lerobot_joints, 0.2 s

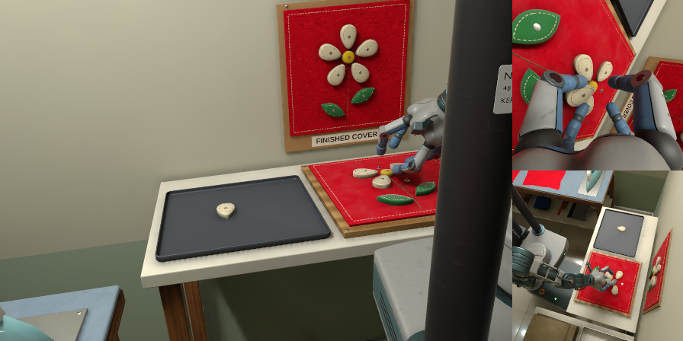R joints 63 -76 14 133 -21 -2 17, 520 63 67, 45 47 -76, 88 -9 46, 55, tips 0 -37 157, 37 0 156, 0 36 157, -38 0 158. Torso joints 538. Camera -361 307 409, 92 8 -38, 5 -100 -8
{"j1.pos": 63.5, "j2.pos": -76.2, "j3.pos": 13.9, "j4.pos": 133.0, "j5.pos": -21.3, "j6.pos": -2.1, "j7.pos": 16.9, "grip.pos": 34, "thumb_x.pos": 0.0, "thumb_y.pos": -37.5, "thumb_z.pos": 157.3, "index_x.pos": 37.1, "index_y.pos": 0.0, "index_z.pos": 156.3, "middle_x.pos": 0.0, "middle_y.pos": 36.2, "middle_z.pos": 156.8, "ring_x.pos": -37.5, "ring_y.pos": 0.0, "ring_z.pos": 157.5, "t1.pos": 537.5}

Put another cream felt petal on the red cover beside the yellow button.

{"j1.pos": 64.8, "j2.pos": -74.7, "j3.pos": 14.4, "j4.pos": 132.6, "j5.pos": -22.9, "j6.pos": -1.4, "j7.pos": 14.6, "grip.pos": 33, "thumb_x.pos": 0.0, "thumb_y.pos": -36.4, "thumb_z.pos": 156.6, "index_x.pos": 37.8, "index_y.pos": 0.0, "index_z.pos": 156.9, "middle_x.pos": 0.0, "middle_y.pos": 36.6, "middle_z.pos": 157.0, "ring_x.pos": -34.6, "ring_y.pos": 0.0, "ring_z.pos": 156.5, "t1.pos": 537.5}
